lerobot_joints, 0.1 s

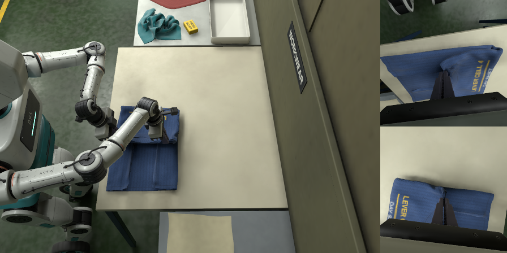R joints 91 -5 -100 52 -92 77 64, 586 40 76, 18 0 -98, -10 -99 -2, 5. L joints 73 27 -84 125 55 -97 87, 409 62 76, 37 -2 -93, 10 100 2, 2. Torso joints 340. Base. Camera 619 -653 1310, 5 52 -85, 99 -10 0
{"right_j1.pos": 91.1, "right_j2.pos": -4.8, "right_j3.pos": -100.3, "right_j4.pos": 52.0, "right_j5.pos": -91.7, "right_j6.pos": 76.9, "right_j7.pos": 63.8, "right_grip.pos": 4, "left_j1.pos": 73.3, "left_j2.pos": 27.2, "left_j3.pos": -84.1, "left_j4.pos": 124.5, "left_j5.pos": 54.5, "left_j6.pos": -97.5, "left_j7.pos": 87.3, "left_grip.pos": 1, "t1.pos": 340.1, "forward.pos": 0.0, "left.pos": 0.0, "turn_left.pos": 0.0}

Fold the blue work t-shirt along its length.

{"right_j1.pos": 91.0, "right_j2.pos": -1.8, "right_j3.pos": -99.9, "right_j4.pos": 55.2, "right_j5.pos": -91.6, "right_j6.pos": 76.2, "right_j7.pos": 63.8, "right_grip.pos": 2, "left_j1.pos": 73.4, "left_j2.pos": 24.3, "left_j3.pos": -84.1, "left_j4.pos": 122.3, "left_j5.pos": 55.4, "left_j6.pos": -98.5, "left_j7.pos": 87.7, "left_grip.pos": 2, "t1.pos": 340.2, "forward.pos": 0.0, "left.pos": 0.0, "turn_left.pos": 0.0}
